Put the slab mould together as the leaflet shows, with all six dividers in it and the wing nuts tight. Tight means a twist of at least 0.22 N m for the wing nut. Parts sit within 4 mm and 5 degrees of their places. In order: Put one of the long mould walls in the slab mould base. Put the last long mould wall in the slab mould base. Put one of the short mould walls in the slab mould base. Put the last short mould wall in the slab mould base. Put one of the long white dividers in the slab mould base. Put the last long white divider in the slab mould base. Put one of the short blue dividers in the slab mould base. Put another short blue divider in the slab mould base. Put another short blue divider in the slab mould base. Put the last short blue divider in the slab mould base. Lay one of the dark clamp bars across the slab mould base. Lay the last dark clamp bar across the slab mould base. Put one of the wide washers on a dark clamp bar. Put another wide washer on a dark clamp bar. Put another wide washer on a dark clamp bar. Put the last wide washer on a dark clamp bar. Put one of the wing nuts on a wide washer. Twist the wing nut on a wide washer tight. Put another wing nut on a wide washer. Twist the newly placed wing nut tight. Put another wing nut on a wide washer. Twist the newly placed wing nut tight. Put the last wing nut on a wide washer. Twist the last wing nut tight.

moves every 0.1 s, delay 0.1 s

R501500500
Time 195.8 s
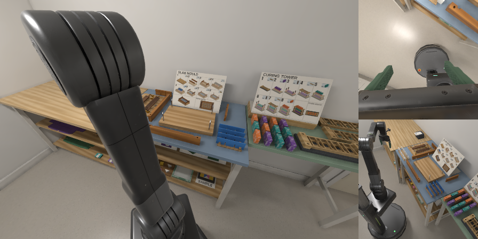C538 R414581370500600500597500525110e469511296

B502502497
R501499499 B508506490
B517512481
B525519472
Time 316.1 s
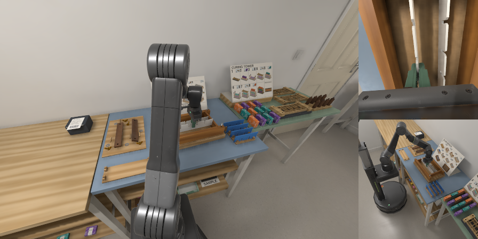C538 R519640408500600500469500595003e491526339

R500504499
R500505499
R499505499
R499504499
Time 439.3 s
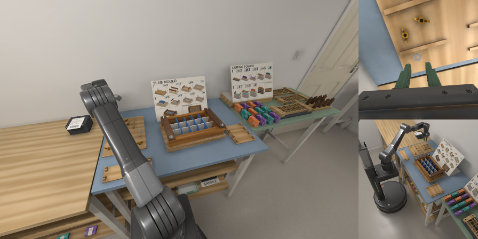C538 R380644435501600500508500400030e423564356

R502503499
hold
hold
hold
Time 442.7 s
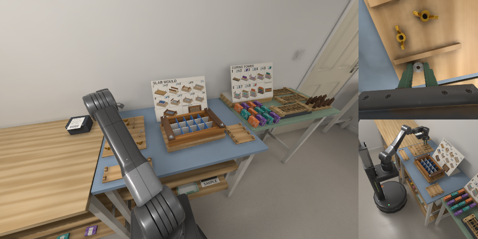C538 R380657436500600500508500400022e422569358

R504472499
R506469500
R509469500
R513469500
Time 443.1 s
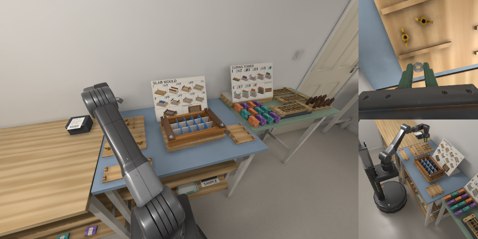C538 R382646436500600500508500400022e424564357

R517471500
R521474501
R525477501
R528481502
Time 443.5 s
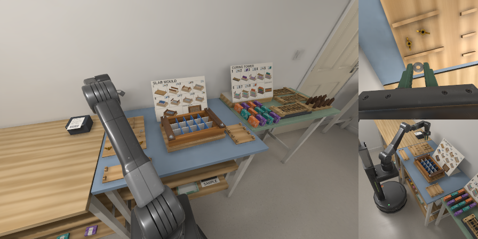C538 R390633437500600500508500400022e431555354

R530485502
R532489502
R533492501
R533494502
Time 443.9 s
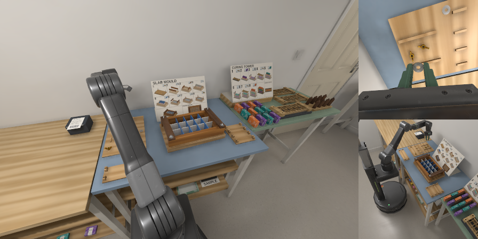C538 R401627438500600500508500400022e436550354

R533497502
R533498502
R533499502
R533499502
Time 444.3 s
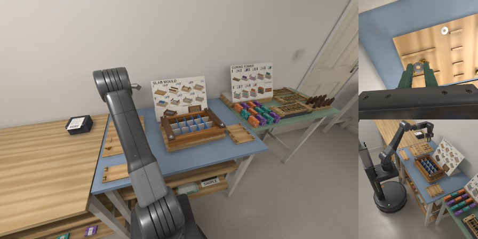C538 R416626439500600500508500400022e444545353

R533499502
R533499502
R533499502
R533499502
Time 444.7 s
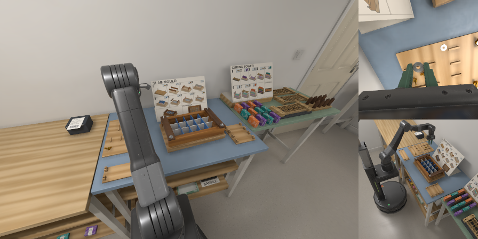C538 R430626440500600500508500400022e451541353

R533499502
R533499502
R533499502
R532499502
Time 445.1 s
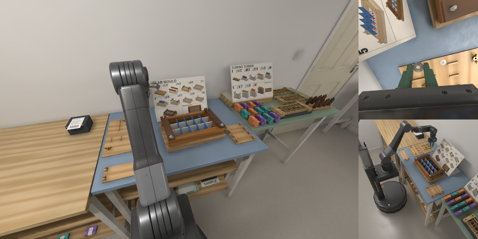C538 R445626441500600500508500400022e457539353

R532499502
R533499502
R533499502
R532499502
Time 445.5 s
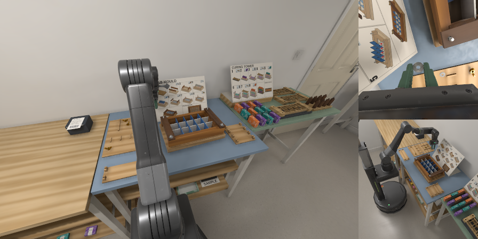C538 R459626442500600500508500400022e464538354

R532499502
R533499502
R533499502
R532499502
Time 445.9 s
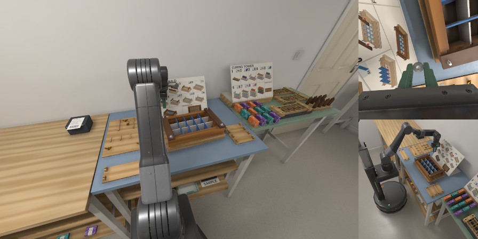C538 R474626444500600500508500400022e470538355

R532499501
R532500501
R532500502
R532499502
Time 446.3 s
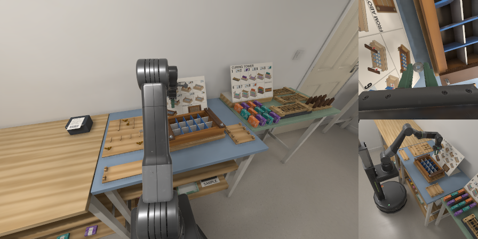C538 R488626445500600500508500400022e477539357

R532499502
R532499501
R532499501
R532499502
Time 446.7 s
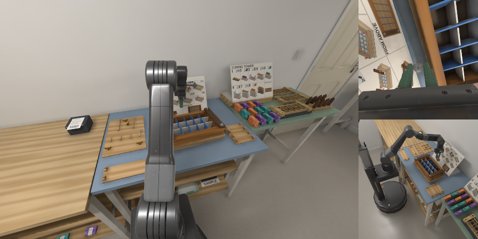C538 R503626446500600500508500400022e483541359

R532500502
R532499502
R532498501
R532499502
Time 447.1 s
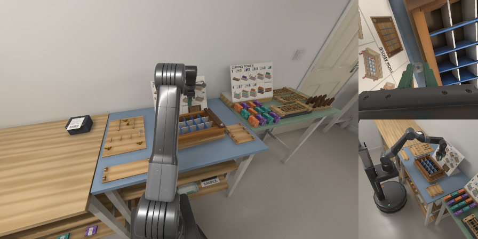C538 R517626447500600500508500400022e490544361

R529500502
R517500500
R505499499
hold
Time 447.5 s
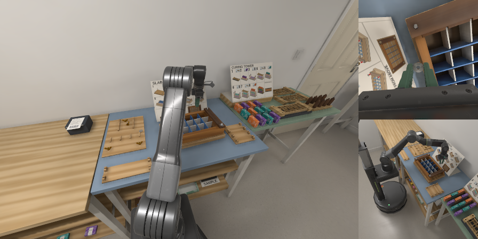C538 R529626448500600500508500400022e496547363

R499499499501500500500
hold
hold
hold
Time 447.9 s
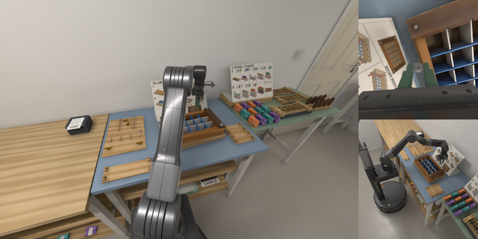C538 R529626448500600501508501400022e496547363

hold
R498499498
R497499498
hold
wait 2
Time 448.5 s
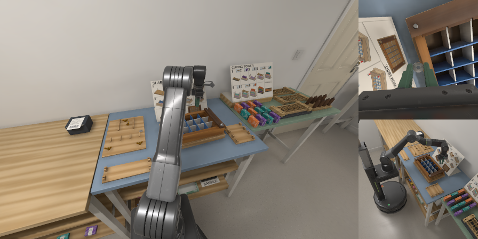C538 R529626448500600501508501400022e496546363

R513500499
R527501500
R533502501
R531501502500500500500
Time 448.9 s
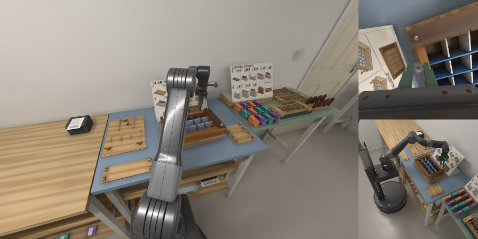C538 R538627448500600501508501400022e501550365

R527502501
R522503501
R514504500
R506505499
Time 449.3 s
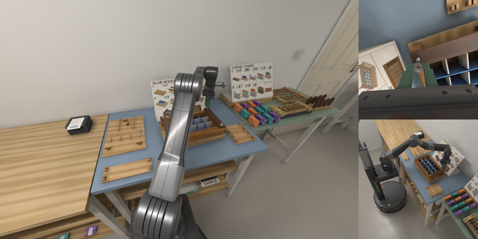C538 R548629449500600500508500400022e506555367

R502503499
hold
hold
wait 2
R499500498
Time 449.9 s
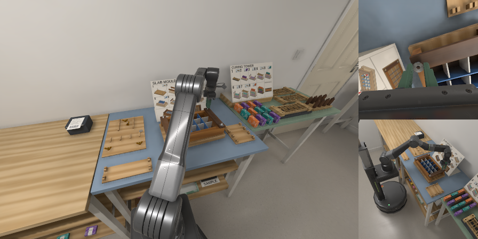C538 R549630449500600500508500400022e507555368

R499501498
R499503499
R499504499
R499505499
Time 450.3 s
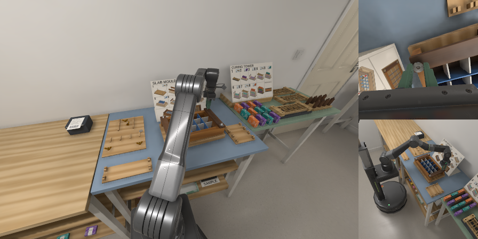C538 R549631449500600500508500400022e507555368

R500504499
R500504499
R499504498
R499503498
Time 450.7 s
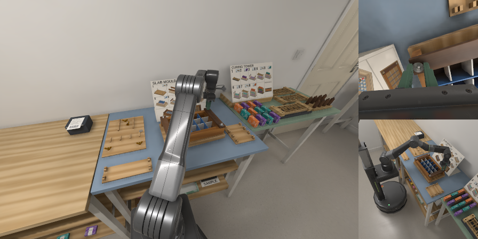C538 R549633449500600500508500400022e507556368

hold
hold
R499499499500500500510
R499499499500500500508
hold
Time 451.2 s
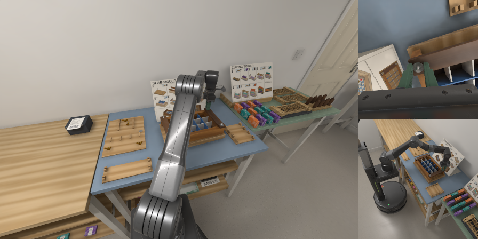C538 R549634449500600500508500400022e507556368

hold
hold
R499492499
R498484498
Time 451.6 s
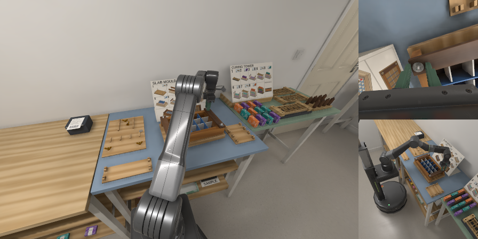C538 R549634449500600500508500400030e507556368

R485483494500498500500
R467487490500494500500
R454491486500492500500
R449495484500492500500
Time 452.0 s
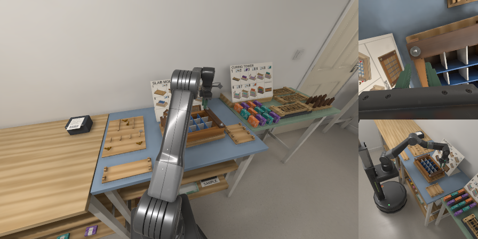C538 R539628446500600500514500401030e503550365

R448497484500491500500
R448498484500491500500
R448499484500491500500
R447499484500491500500
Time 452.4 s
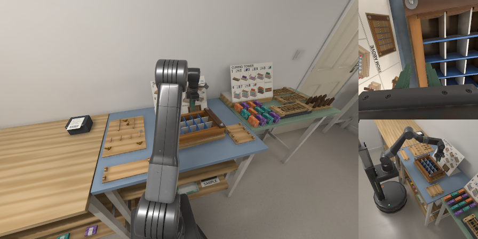C538 R516627440500600500527500404030e491539357

R447499485500491500500
R448499484500492500500
R448499484500492501500
R448498484500491501500
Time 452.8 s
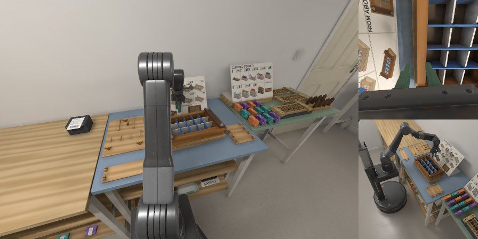C538 R493627434501600501540500408030e480533350

R448499484500491500500
R447499484500491500500
R448500485500491500500
R448500485500491500500
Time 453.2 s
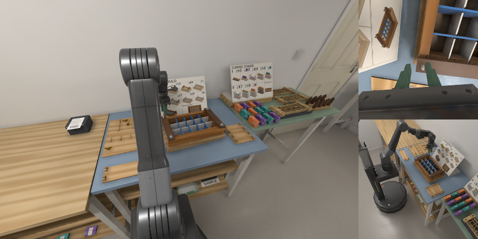C538 R470627427501600501552500415030e471529344

R448502484499491501500
R449505484499491501500
R451512485500492500500
R453519486500492500500
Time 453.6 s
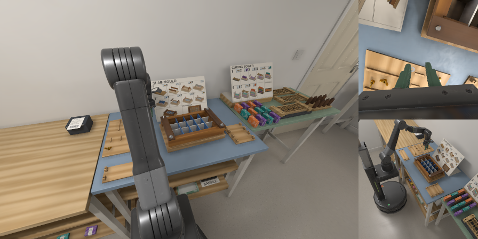C538 R447629421500600500564500423030e461528340

R462527488500494501500
R474534492500496501500
R486531495500497501500
R494523498
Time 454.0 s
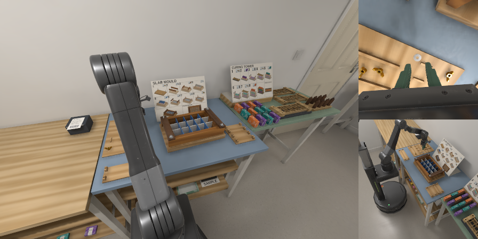C538 R431644417500600500570500429030e451533343

R499513498
hold
hold
hold
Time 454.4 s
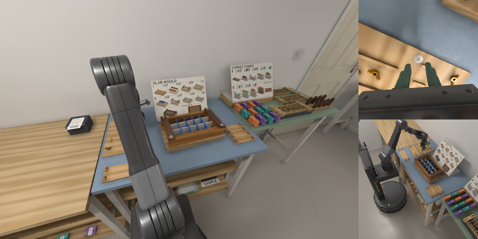C538 R431647416500600500570500429030e450534344

hold
R501499500
R502499500
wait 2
R501506499
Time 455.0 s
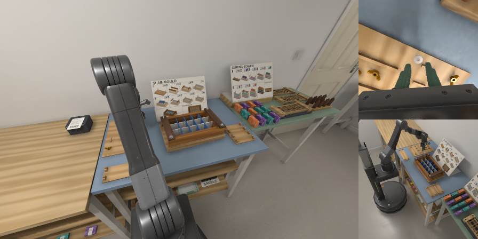C538 R431647417500600500570500429030e450534344

R501512500
R501517500
R501519499
R501515499
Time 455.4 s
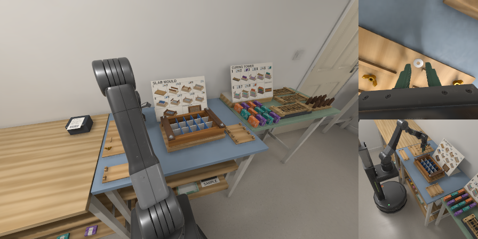C538 R431654417500600500570500429030e449537347

R500510499
R500507499
R500505499
hold
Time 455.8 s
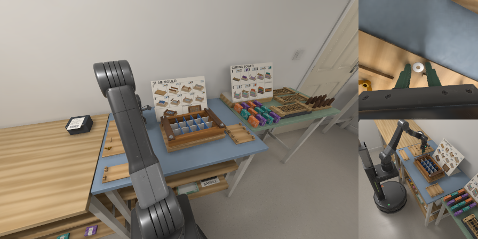C538 R431658417500600500570500429030e448539349

hold
R501501499500500500497
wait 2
R500501500500500500497
hold
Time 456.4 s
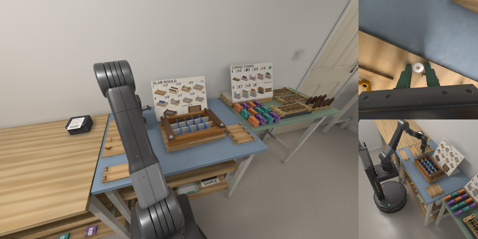C538 R431658417500600500570500429027e448539349

R501501499500500500497
R501501499
hold
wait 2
R501495499
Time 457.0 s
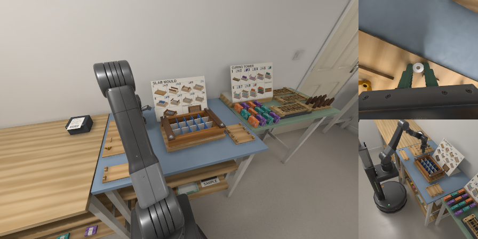C538 R431658417500600500570500429023e448539349

R501488499
R501479499
R502473499
R504470500
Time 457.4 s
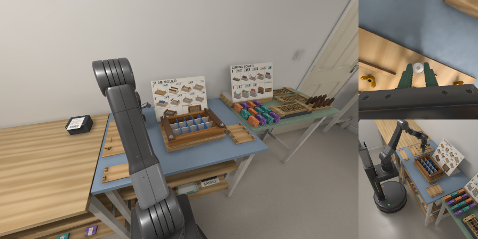C538 R432652417500600500570500429023e449536346

R505469500
R508469501
R511470501
R515472502
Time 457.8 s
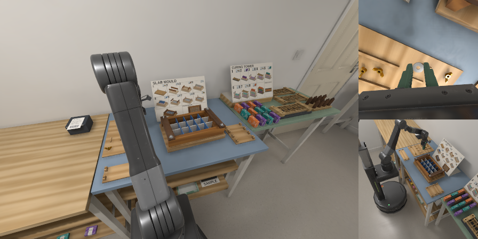C538 R434638417500600500570500429023e453531341

R518475503
R523479504
R527484504
R529489504
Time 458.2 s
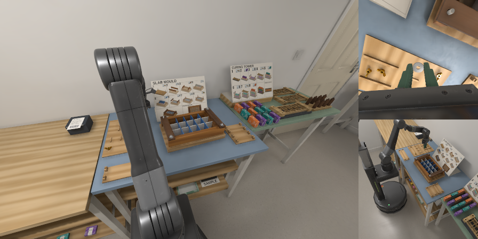C538 R445627419500600500570500429023e460527338

R530494505
R531498505
R531500505
R531501505
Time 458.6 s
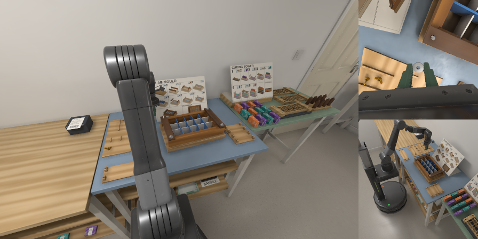C538 R456626421500600500570500429023e464526338

R530502505
R526503504
R521504503
R513505502
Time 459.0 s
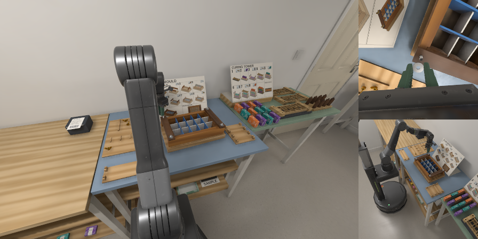C538 R470628424500600500570500429023e470527341

R506506501
hold
hold
R500499498
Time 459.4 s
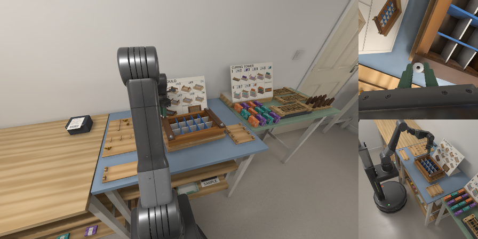C538 R471630424500600500570500429023e470528342

hold
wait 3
R499500499
hold
hold
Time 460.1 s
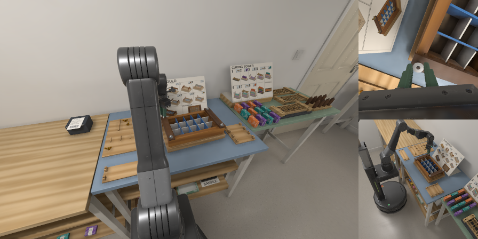C538 R471630424500600500570500429023e470528342

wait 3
R500501499
R500504499
R500505498
R500505499
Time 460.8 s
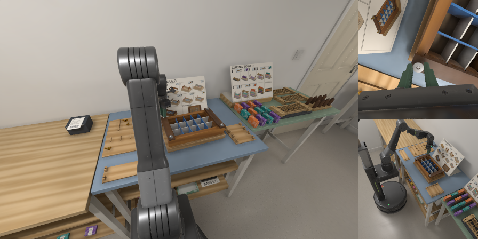C538 R471631424500600500570500429023e470528342

R500505499
R500505499
R500505499
hold
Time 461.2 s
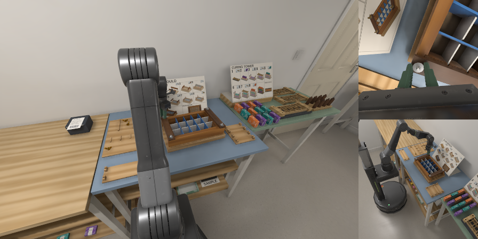C538 R471634424500600500570500429023e470529343

hold
R500499499
hold
R500499499500500500507
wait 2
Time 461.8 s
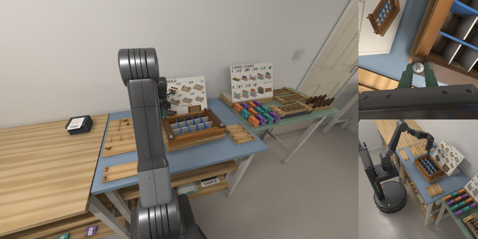C538 R471634424500600500570500429023e470529344

hold
hold
R500494499
R499486499
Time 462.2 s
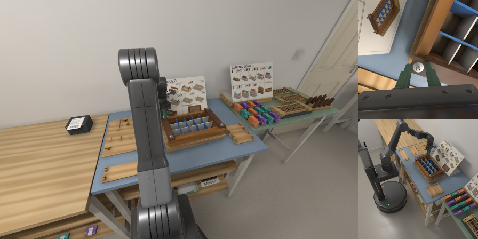C538 R471634424500600500570500429030e470529344

R488484500501497500500
R471487503501492500500
R459492504500489500500
R453495505499488500500
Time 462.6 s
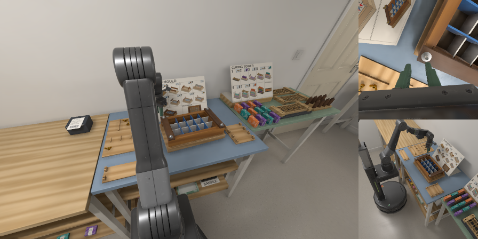C538 R462628425500600501576501435030e468528342

R450497505500487500500
R450498505500487500500
R450500505500487500500
R450501506500487500500
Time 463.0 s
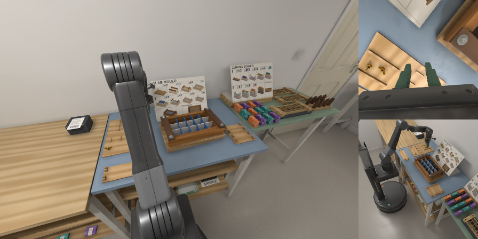C538 R438627428501600500588500453030e455533345

R451503505500487501500
R452506505500487501500
R454512505501488500500
R456520505501488500500
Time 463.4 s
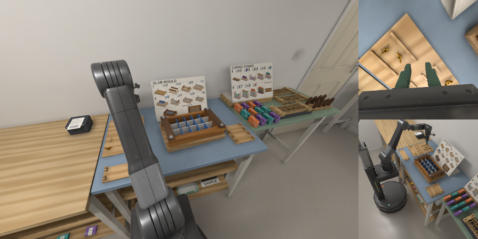C538 R418629431501600500595499469030e447538347

R465526504500490501500
R477531502500494501500
R488528501500497501500
R495520500
